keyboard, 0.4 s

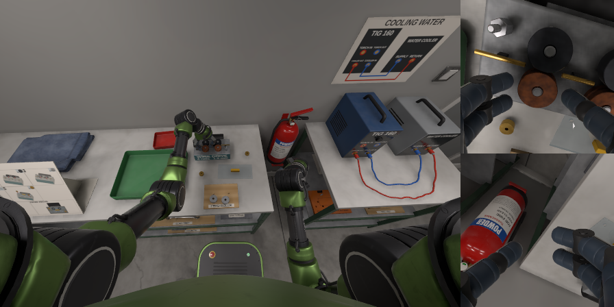R 259 682 358, 5 89 45, -82 29 -49, 27, tips 0 -23 145, 12 22 147, -12 22 146. L -141 777 547, -5 100 -1, 97 5 22, 45, tips 0 32 145, 12 -30 146, -12 -31 146. Base. Head 0 57. Camera 1724, 0 84 54, 100 0 0

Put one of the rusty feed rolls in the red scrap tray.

R> x1 L> f6
